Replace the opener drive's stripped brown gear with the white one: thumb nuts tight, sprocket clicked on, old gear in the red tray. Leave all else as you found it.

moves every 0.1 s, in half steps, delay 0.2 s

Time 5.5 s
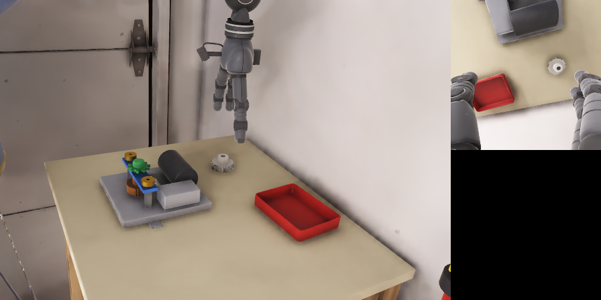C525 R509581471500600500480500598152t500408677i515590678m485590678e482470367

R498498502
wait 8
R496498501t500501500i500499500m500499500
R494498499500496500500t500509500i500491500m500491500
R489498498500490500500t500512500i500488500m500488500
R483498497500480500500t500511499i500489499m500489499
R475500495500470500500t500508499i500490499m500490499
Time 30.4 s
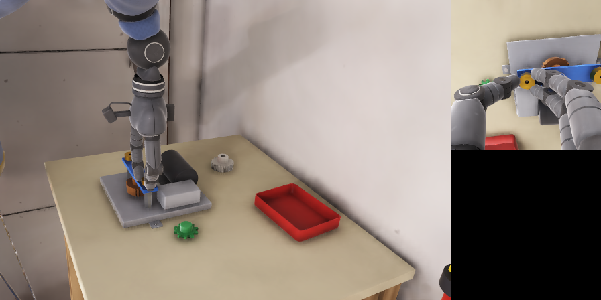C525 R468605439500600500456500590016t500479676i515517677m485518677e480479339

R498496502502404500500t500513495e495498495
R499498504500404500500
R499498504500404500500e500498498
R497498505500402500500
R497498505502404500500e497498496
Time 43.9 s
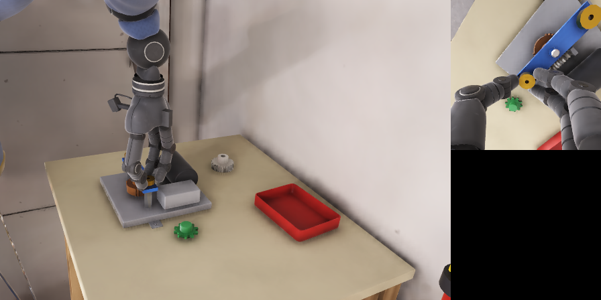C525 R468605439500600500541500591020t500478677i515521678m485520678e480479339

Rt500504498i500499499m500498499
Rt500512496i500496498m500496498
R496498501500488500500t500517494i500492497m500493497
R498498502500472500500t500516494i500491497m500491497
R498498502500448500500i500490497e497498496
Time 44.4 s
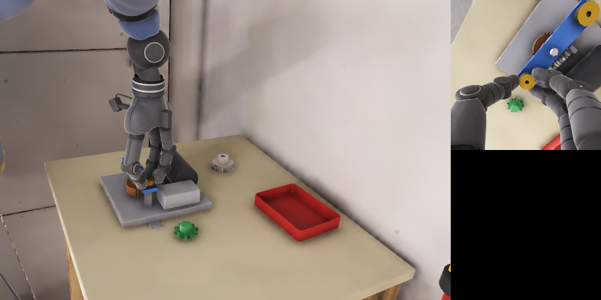C525 R468605439500600500542500591016t500480676i515519677m485518678e481480339

R499496504500422498500
R499496504500406498500e499498496
R499496504500402500500e499498494
R499496504500402500500
R499496504500402500500e499498494
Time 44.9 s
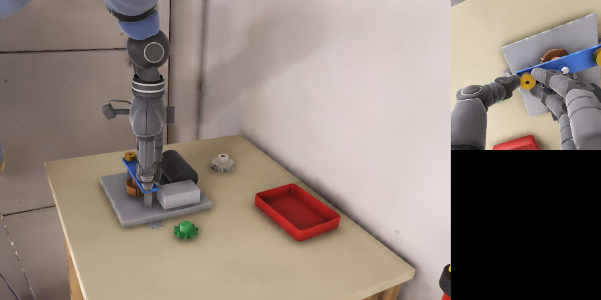C525 R468605439500600500480500598014t500481676i515518677m485517678e480479339

R498496502502404500500
R498496502502404500500e495498493
R497496505500402500500
R497496505500402498500e498496502
R496496503500402500500
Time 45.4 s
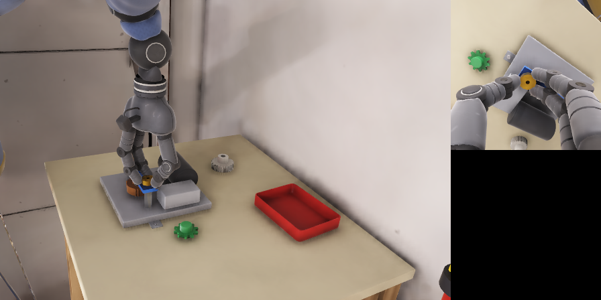C525 R469605440500600500411500545014t500481676i515518678m485517678e480478339

R496496503500404500500e497498496
R496498503500404500500
R496496503502404498500e495496497
R496496503502404500500
R496496501500404500500e497498496
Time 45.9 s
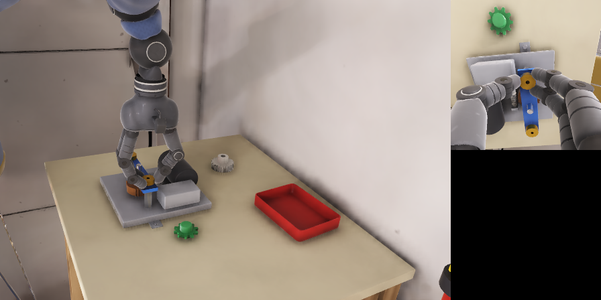C525 R468605440500600500410500457014t500481676i515518678m485517678e479476340

R496496501500404500500
R496496501500404498500e497496496
R496496501502404500500e493494497
R496498501500404500500
R498498500500406500500t500514495i500490496m500490496
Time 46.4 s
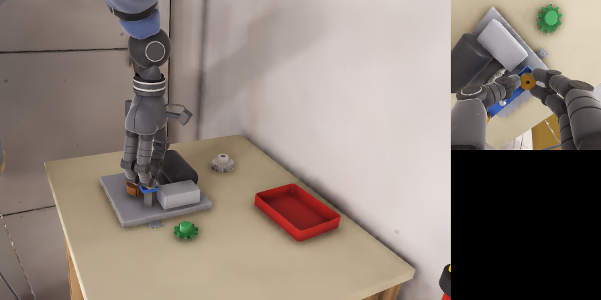C525 R468605440500600500478500402014t500481676i515518678m485517678e478475341

R498498500500404500500e497498496
R498498500502402500500
R498496500502404498500e495496497
R498496500500404498500
R498496500500404500500e496496499
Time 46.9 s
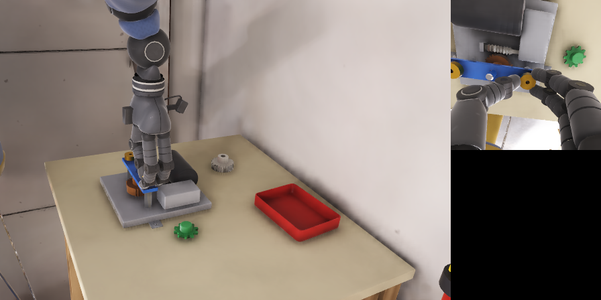C525 R467605440500600500563501422014t500481676i515518677m485517678e477473341

R498496500500404500500
R498494500500408500500e497498493
R498492500500430500500
R498492502500456500500
R498494502500480500500
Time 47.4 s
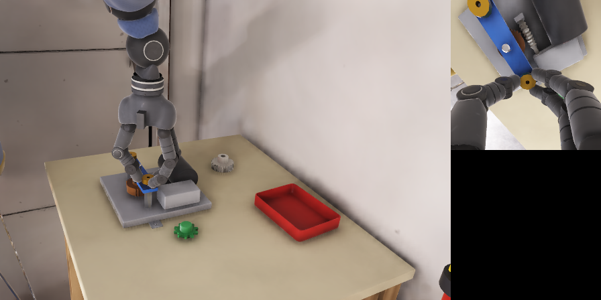C525 R467604440500600500600500498014t500481676i515518677m485517678e476472342

hold
hold
R498484502
R498472502500504498500e484484489
R495464505500522498500e482480489
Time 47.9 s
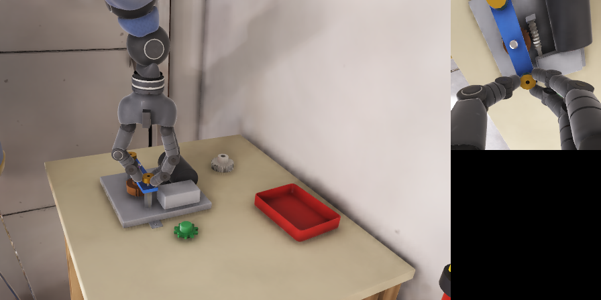C525 R467604440499600500599501511014t500481676i515518677m485517678e476471341

R488464510500544500500e487484494
R480474522500564500500e498490509
R469490532500574500500e507496529
R463498541500578500500e512498541
R457498551500578500500e514494552
